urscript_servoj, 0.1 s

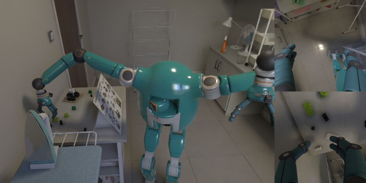R joints 64 119 -92 73 -46 60 40, 252 -734 869, 0 2 -100, -13 99 2, 50, tips 0 -34 146, 12 33 147, -12 33 147. L joints 86 114 -28 117 -61 102 -52, 358 379 1152, 22 0 -97, 0 -100 0, 126, tips 0 75 145, 12 -74 147, -12 -74 147. Torso joints 428. Base. Camera 1042 127 1618, -83 -26 -49, -29 96 -1
servoj([1.1087, 2.0726, -1.5998, 1.2714, -0.8051, 1.0531, 0.6938]) # right
rq_move(153) # right
set_thumb([0.000, -0.034, 0.146]) # right
set_index([0.012, 0.033, 0.147]) # right
set_middle([-0.012, 0.033, 0.147]) # right
servoj([1.4946, 1.9963, -0.4850, 2.0442, -1.0714, 1.7842, -0.9039]) # left
rq_move(0) # left
set_thumb([0.000, 0.075, 0.145]) # left
set_index([0.012, -0.074, 0.147]) # left
set_middle([-0.012, -0.074, 0.147]) # left
set_torso([0.428])
set_base([0.000, 0.000, 0.0000])

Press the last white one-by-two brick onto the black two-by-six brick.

servoj([1.1006, 1.9991, -1.5481, 1.2711, -0.8921, 1.0103, 0.7809]) # right
rq_move(169) # right
set_thumb([0.000, -0.031, 0.146]) # right
set_index([0.012, 0.030, 0.147]) # right
set_middle([-0.012, 0.030, 0.146]) # right
